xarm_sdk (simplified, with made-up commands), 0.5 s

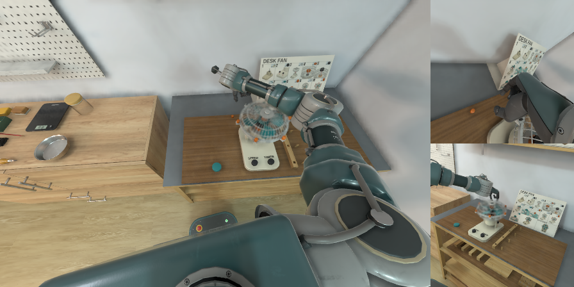R 665 -282 179, 3 -6 -100, 53 -84 7, 16, tips 15 25 124, 15 68 125, 6 44 74, -10 40 66, -22 39 59. Base. Head -14 60. Camera 119 -20 723, 48 -11 -87, -23 -97 0
arm.set_servo_cartesian([664.8, -281.7, 178.8, 176.2, 0.3, 32.3])
arm.set_gripper_position(140)
arm.move_thumb(14.6, 25.2, 124.5)
arm.move_index(14.9, 68.2, 125.0)
arm.move_middle(6.4, 43.9, 74.2)
arm.move_ring(-9.7, 40.1, 65.7)
arm.move_little(-21.6, 39.3, 59.3)
base.move(0.0, 0.0, 0.0)
head.move(-13.5, 60.3)

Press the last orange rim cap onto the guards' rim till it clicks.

arm.set_servo_cartesian([675.4, -269.0, 91.7, 175.7, 0.2, 20.1])
arm.set_gripper_position(141)
arm.move_thumb(14.8, 24.8, 124.5)
arm.move_index(14.7, 68.5, 125.0)
arm.move_middle(6.3, 44.0, 74.2)
arm.move_ring(-9.7, 40.1, 65.8)
arm.move_little(-21.5, 39.3, 59.3)
base.move(0.0, -0.1, 0.0)
